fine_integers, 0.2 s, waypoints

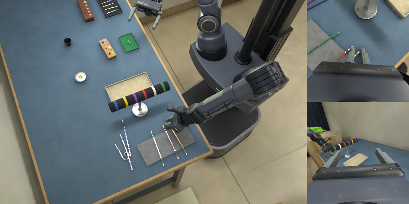R 352 -351 232, 84 54 -7, 54 -84 4, 110. L 496 52 15, 27 -45 -85, -86 -52 0, 17. Camera 943 488 1402, -29 -36 -89, -80 60 2
35247,-35132,23248,-19764,-6214,-18625,11000,49588,5234,1545,24326,-13692,6826,1747

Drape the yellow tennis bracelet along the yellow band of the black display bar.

35270,-35116,23257,-19756,-6226,-18636,11000,49583,5217,1371,24323,-13686,6782,652
